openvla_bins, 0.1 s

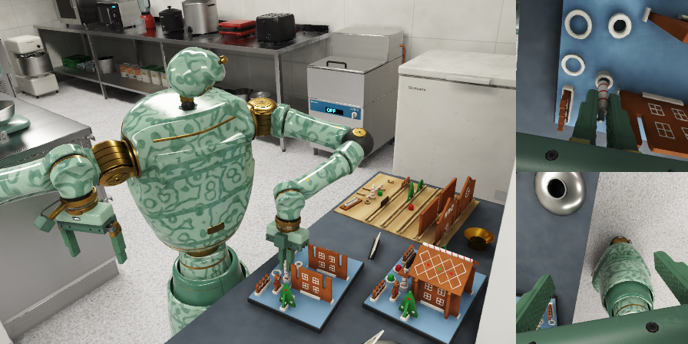R -344 175 912, 9 88 46, -95 -6 30, 110. L 79 263 1194, -1 94 34, 83 20 -52, 11. Base. Camera 871, -9 -88 -47

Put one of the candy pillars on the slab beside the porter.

128 128 128 128 128 128 255 128 129 129 128 128 128 20 128 128 128
